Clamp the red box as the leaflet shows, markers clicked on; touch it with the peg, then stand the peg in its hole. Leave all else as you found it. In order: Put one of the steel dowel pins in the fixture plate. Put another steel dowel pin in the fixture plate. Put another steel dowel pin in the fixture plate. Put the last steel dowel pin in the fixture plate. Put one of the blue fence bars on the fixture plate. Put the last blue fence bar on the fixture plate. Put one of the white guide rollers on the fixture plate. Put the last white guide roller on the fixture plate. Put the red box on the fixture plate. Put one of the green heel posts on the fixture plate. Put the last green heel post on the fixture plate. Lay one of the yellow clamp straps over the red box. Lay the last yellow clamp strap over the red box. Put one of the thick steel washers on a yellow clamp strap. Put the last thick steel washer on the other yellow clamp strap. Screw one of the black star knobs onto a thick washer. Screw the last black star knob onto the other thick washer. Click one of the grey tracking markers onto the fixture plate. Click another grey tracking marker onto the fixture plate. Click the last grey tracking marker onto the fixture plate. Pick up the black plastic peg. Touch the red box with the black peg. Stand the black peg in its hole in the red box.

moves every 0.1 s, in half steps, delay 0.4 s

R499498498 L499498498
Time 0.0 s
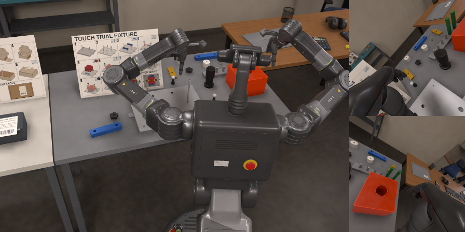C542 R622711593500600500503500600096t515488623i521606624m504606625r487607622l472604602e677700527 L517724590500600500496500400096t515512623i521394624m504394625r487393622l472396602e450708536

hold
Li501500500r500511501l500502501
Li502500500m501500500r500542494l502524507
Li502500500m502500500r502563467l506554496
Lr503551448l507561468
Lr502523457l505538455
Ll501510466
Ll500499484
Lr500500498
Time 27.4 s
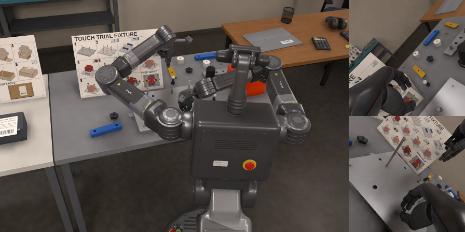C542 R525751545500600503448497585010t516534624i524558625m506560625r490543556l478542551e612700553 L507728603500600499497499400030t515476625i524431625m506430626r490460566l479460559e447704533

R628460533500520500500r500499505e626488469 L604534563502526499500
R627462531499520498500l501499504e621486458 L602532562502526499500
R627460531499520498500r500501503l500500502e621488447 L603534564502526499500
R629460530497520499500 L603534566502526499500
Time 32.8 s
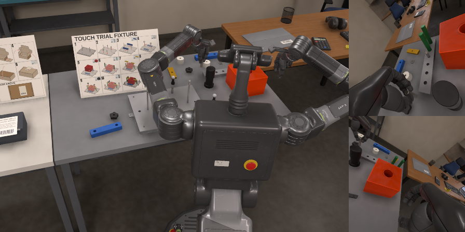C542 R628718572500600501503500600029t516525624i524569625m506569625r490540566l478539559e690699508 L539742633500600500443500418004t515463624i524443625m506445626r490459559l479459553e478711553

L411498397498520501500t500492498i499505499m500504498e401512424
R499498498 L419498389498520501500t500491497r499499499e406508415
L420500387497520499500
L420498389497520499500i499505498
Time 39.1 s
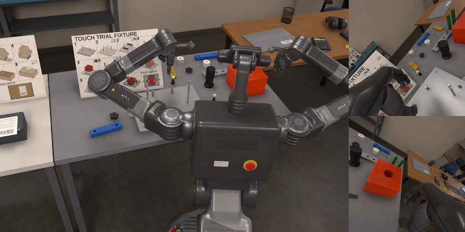C542 R628718572500600501503499600029t516525624i524569625m506569625r490540566l478539559e690699508 L503718577500600500496500400053t514487625i524419626m506420625r490460566l479461560e438704522

B506489540
L502498499 B507485553
B509482562
B510480570
B511479574
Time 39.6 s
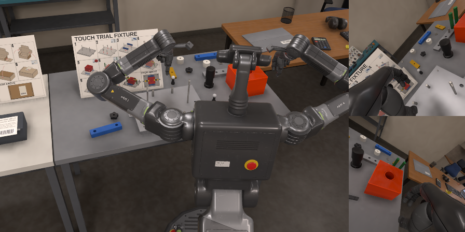C542 R624718576500600501498499600029t516525624i524569625m506569625r490540566l478539559e689699518 L500718574500600500501500400053t514487625i524419626m506420625r490460566l479461560e437705514

B512478577
B512478577
B511480572
B510481568
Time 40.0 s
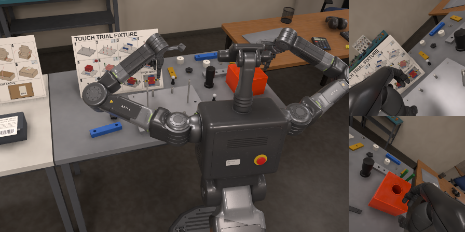C542 R609718590500600500480500598029t516525624i524569625m506569625r490540566l478539559e683699546 L487718565500600500519500402053t514487625i524419626m506420625r490460566l479461560e437705493

B508484558
B506486548
B505490534
B503494522
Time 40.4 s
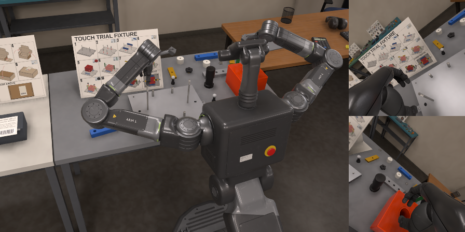C542 R588718602500600500459500591029t516525624i524569625m506569625r490540566l478539559e670699575 L475718551500600500540500409053t514487625i524419626m506420625r490460566l479461560e441705471

hold
hold
hold
hold
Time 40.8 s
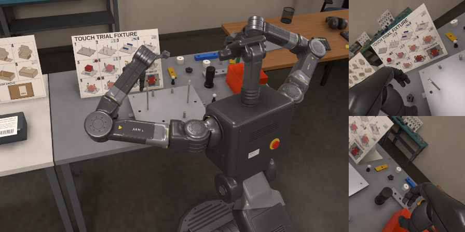C542 R576718607500600500447500585029t516525624i524569625m506569625r490540566l478539559e662699589 L469718542500600500552500414053t514487625i524419626m506420625r490460566l479461560e445704459

hold
R509514520500492500500
R518532545500482500500
R529552570500472500500
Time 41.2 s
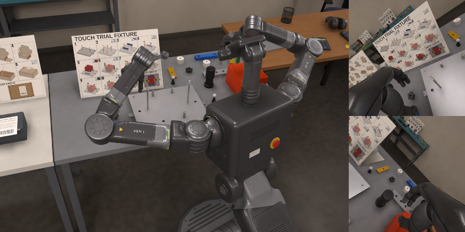C542 R574718607500600500447499585029t516525624i524569625m506569625r490540566l478539559e661699589 L469718541500600500552500415053t514487625i524419626m506420625r490460566l479461560e446704459

R534564588500466500500
R537572599500462500500
R535574600500462500500
R537574599501460502500
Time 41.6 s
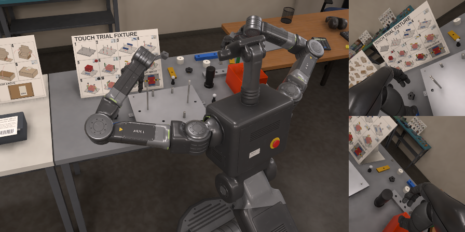C542 R576722613500600500440500580029t516525624i524569625m506569625r490540566l478539559e666704586 L469718541500600500552500415053t514487625i524419626m506420625r490460566l479461560e446705459

R535572594501462502500
R528568573503472501500
R517558543502484499500
R507534516502492499500
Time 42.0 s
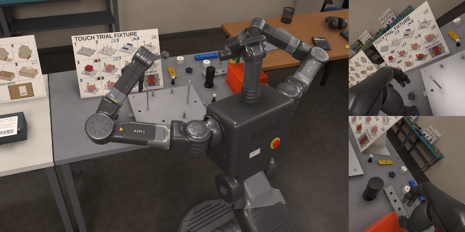C542 R583737632501600499422501562029t516525624i524569625m506569625r490540566l478539559e670710584 L469718541500600500552500415053t514487625i524419626m506420625r490460566l479461560e446705459

R502510504
R499498498
hold
hold
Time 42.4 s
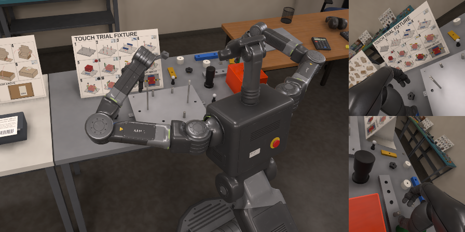C542 R589750646500600499412501548029t516525624i524569625m506569625r490540566l478539559e668714586 L469718541500600500552500415053t514487625i524419626m506420625r490460566l479461560e446705459

R498510496t499503500i499496500m500496500e502496499
R498524495
R499532494i500496500m500496500
R500532496t500503500i500496500m500496500
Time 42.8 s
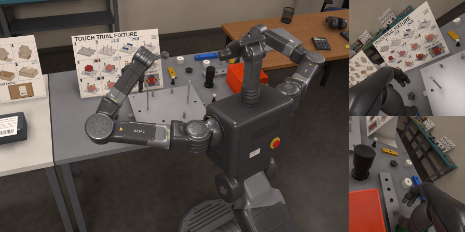C542 R589751646500600500412500547029t516525624i524569625m506569625r490540566l478539559e668714586 L469718541500600500552500415053t514487625i524419626m506420625r490460566l479461560e446704459

R501526497501500502500i500496500m500496500
R499516498i500495500m500496500
Rt500503500i500495500m500496500
R499500498i500495500m500496500
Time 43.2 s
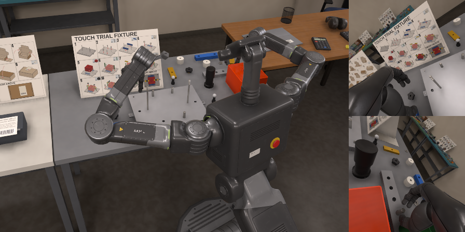C542 R588757645500600500412500547021t515528624i524564625m506564625r490540566l478539559e669714585 L469718541500600500552500415053t514487625i524419626m506420625r490460566l479461560e446705459

Rt500503500i500495500m500496500
Rt500503500i500495500m500496500
Ri500495500m500496500
Rt500503501i500495500m500495500
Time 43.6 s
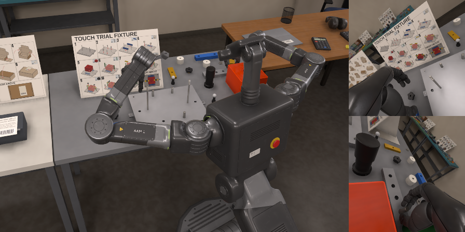C542 R588759645499600500412500547012t515531624i524558625m506559625r490540566l478539559e669715585 L469718541500600500552500415053t514487625i524419626m506420625r490460566l479461560e446705459

Rt500499500i500498500m501500500
Rt500505499i499498499m500499499r500500499l501500499
Rt501509497i499498498m500498498r500500497l501500497
Rt501508498
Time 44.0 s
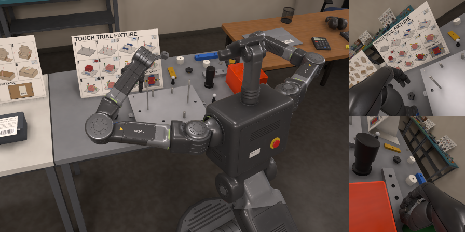C542 R588759645499600500412499547006t515533624i524553626m506555625r490540566l478539559e669715585 L469718541500600500552500415053t514487625i524419626m506420625r490460566l479461560e446705459

Rt501506499i499497499m500496499r500500497
R501484497r500500497l500500498
R501462497l500500498
R498438495m499496498r500501498l500500498
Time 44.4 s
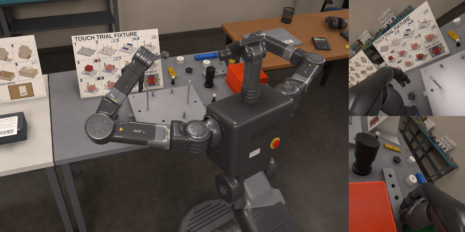C542 R588759645500600500412500547004t515535624i524553625m507555625r490540563l479539557e669715585 L469718541500600500552500415053t514487625i524419626m506420625r490460566l479461560e446705459

R493420490
R481406478500498500500t500506498r500501499l500501499
R468390462499496498500e480468513
R457384447499494498500m500497499r500501499l500501499e472464517
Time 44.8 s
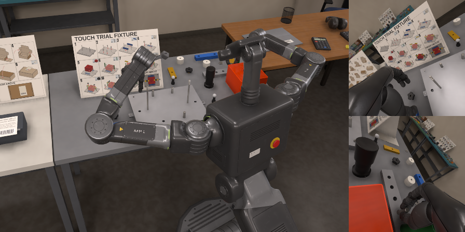C542 R588755645499600500412499547004t515534625i523553625m507555626r490540561l479540555e669715585 L469718541500600500552500415053t514487625i524419626m506420625r490460566l479461560e446705459

R451380439500494500500e470458516
R445390430500494500500
R436406419500494500500
R427430408500492500500
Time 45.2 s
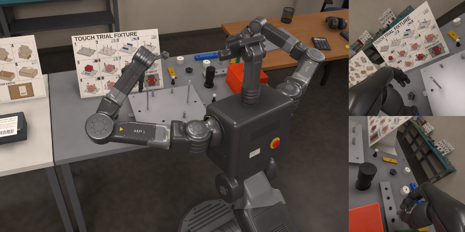C542 R583733639500600500411500545004t515534624i523552625m506554625r490541559l478541554e666708587 L469718541500600500552500415053t514487625i524419626m506420625r490460566l479461560e445705459

R419452400500492500500t500507498m500496498r499501499l500500499
R415474396498494501500t500508498i500496499m500495498r499501498e451472517
R413488392498494501500l500501498
R412496390500494500500i499496499r500501498
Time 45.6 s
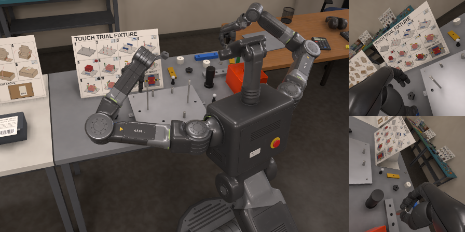C542 R570714623500600500409500541004t515534624i523552625m506555626r490542559l478541553e658701591 L469718541500600500552500415053t514487625i524419626m506420625r490460566l479461560e446704459

R412496390500494500500m499495497
R412498390500494500500e416468513
R411498388498494501500e409462507
R412498390498494501500
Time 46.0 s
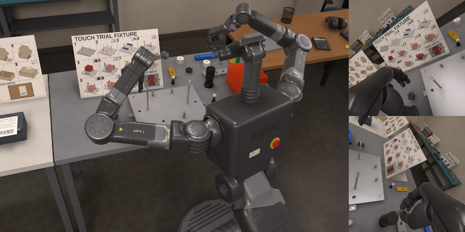C542 R552711603500600500407500537003t515535624i524552626m507555626r490543557l478542551e646696595 L469718541500600500552500415053t514487625i524419626m506420625r490460566l479461560e446705459

R412498390500494500500
R413504392500494500500
R416516395501494502500
R421536399499494503500e397488480
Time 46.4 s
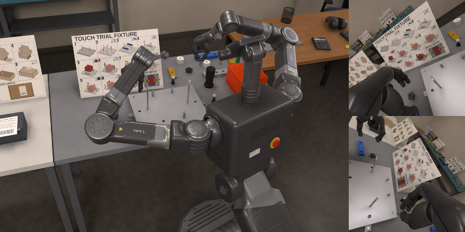C542 R534711581500600500406500533003t515535624i524552626m506554625r490543556l478542551e628689596 L469718541500600500552500415053t514487625i524419626m506420625r490460566l479461560e446704459

R426556406498494501500e403500477
R435578417500494500500e410516479
R444598427501492502500e418534482
R452610436501492502500
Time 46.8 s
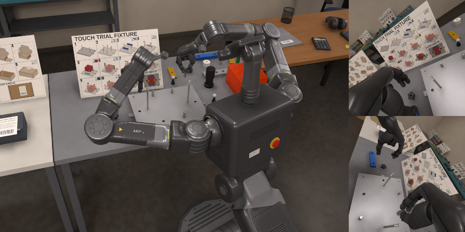C542 R516715560500600500404500529003t515535624i524552626m506554625r490543556l478542551e606684594 L468718541500600500552500415053t514487625i524419626m506420625r490460566l479461560e446704459

R457614442499494503500
R466608452498496501500
R477594468
R491562484501498502500
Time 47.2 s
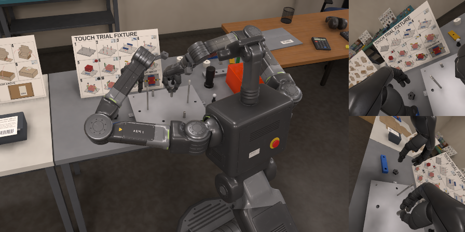C542 R504733545501600500403501525003t515535624i524552626m506554625r490543556l478542551e589690590 L468718541500600500552500415053t514487625i524419626m506420625r490460566l479461560e446704459

R499528494
hold
Rt500508497m500497499
hold
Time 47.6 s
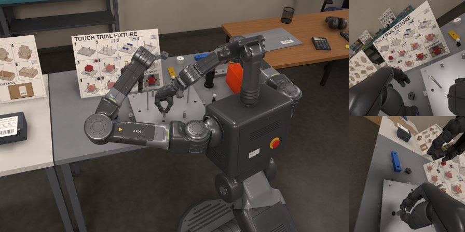C542 R498751538501600500403501523003t515535624i524552626m506554625r490543556l478542551e581699588 L468718541500600500552500415053t514487625i524419626m506420625r490460566l479461560e446704459

hold
hold
R503498503
R506498504e503494501
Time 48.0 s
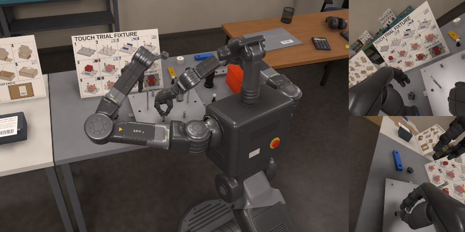C542 R498753538500600500403500522003t515536624i524552626m506554625r490543556l478542551e580701588 L469718541500600500552500415053t514487625i524419626m506420625r490460566l479461560e446704459

hold
hold
R502496499
hold
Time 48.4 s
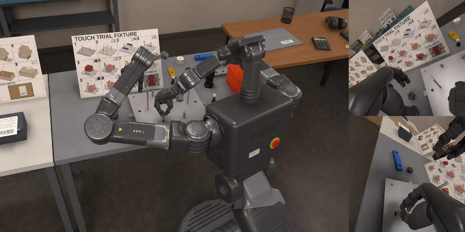C542 R498753538500600500403500522003t515536624i524552626m506554625r490543556l478542551e580701588 L469718541500600500552500415053t514487625i524419626m506420625r490460566l479461560e446704459

hold
R501498497500500504500
R499500494501500508500
hold
R501502497
R502504499
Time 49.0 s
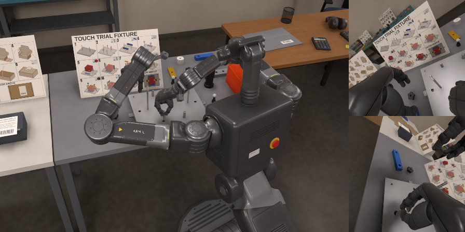C542 R498753538500600500403500522003t515536624i524552626m506554625r490543556l478542551e581700588 L469718541500600500552500415053t514487625i524419626m506420625r490460566l479461560e446704459

R502508499
R504510498
R504510500
R504510500
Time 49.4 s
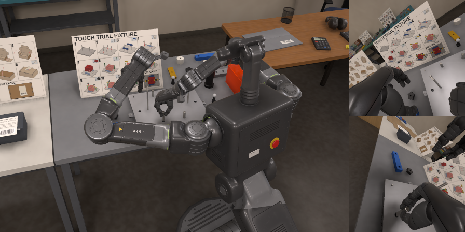C542 R498754538497600501403497522003t515536624i524552626m506554625r490543556l478542551e580701588 L469718541500600500552500415053t514487625i524419626m506420625r490460566l479461560e446704459

R502510499
R502510499
R502510499
R502508499
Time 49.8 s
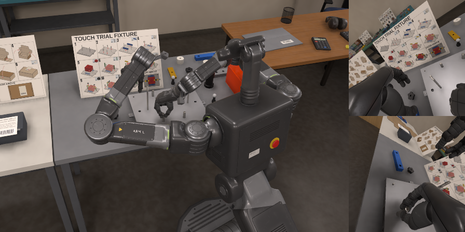C542 R498756538497600501403497522003t515536624i524552626m506554625r490543556l478542551e580703588 L469718541500600500552500415053t514487625i524419626m506420625r490460566l479461560e446704459

hold
hold
Rt501506498
Rt501503499i500498499m500498499
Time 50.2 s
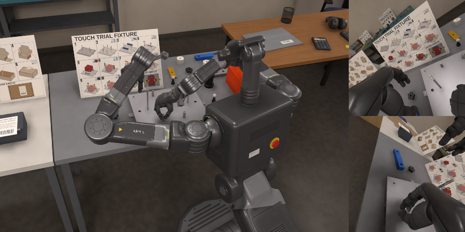C542 R498759538497600501403497522003t515536624i524552626m506554625r490543556l478542551e580704588 L469718541500600500552500415053t514487625i524419626m506420625r490460566l479461560e446704459

Rt500499500i500501500m500501500
R503492501
R503472501t500499500i500502500m500502500
R503444503t500498500i500502500m500503500e506464499
R509418516500506500500t500496500i500504500m500504500e515446500
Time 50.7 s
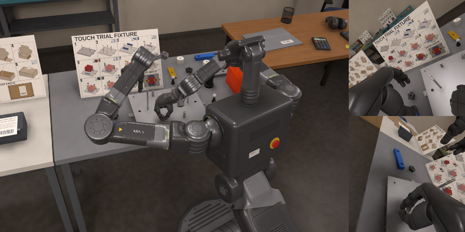C542 R498759538497600501403497522003t515535624i524552626m506554625r490543556l478542551e580705588 L469718541500600500552500415053t514487625i524419626m506420625r490460566l479461560e446704459

R516400532500512500500t500491500i500515500m500511500r500498503l501498502
R524390549500516500500t500486501i500518500m500515500r500499503l500499503
R530390563500520500500t500482501i500520500m500518500r500498507l501498506
R535404581500522500500t500485500i500515500m501514500r500499505
